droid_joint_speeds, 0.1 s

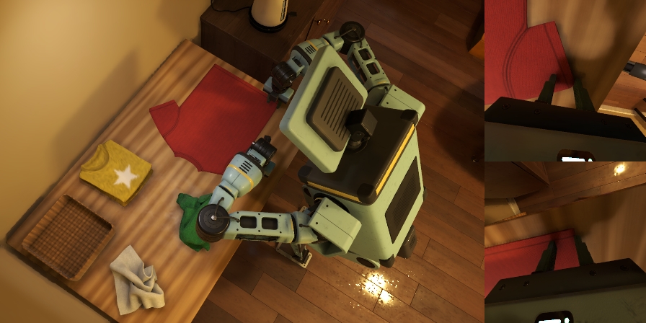R joints 127 42 -95 115 -90 86 -19, 472 -169 14, 0 0 -100, -100 -3 0, 35. L joints 130 40 -99 134 89 -83 6, 367 135 14, 1 0 -100, -100 -3 -1, 34. Torso joints 281. Base. Camera 233 669 1412, 13 -36 -92, -82 -56 10

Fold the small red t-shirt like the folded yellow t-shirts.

[0.00, -0.02, 0.01, -0.05, 0.02, 0.01, -0.04, 0.72, 0.00, 0.01, 0.00, -0.03, 0.01, 0.00, -0.05, 0.72, 0.000, 0.000, 0.000, 0.00]
